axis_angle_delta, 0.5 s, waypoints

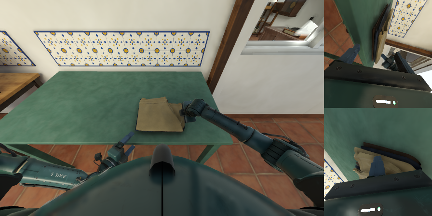R 532 -130 851, 50 10 -86, -85 -14 -51, 0. L 355 153 856, 86 -46 -23, 20 -12 97, 99. Base. Head 0 48. Camera 107 0 1382, 67 0 -74, 0 -100 0

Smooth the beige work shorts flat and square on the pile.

right position: 0.0 0.0 1.4; rotation: -0.38 0.91 -0.16 0.3
left position: 0.0 0.0 0.0
base: 0.0 0.0 0.0
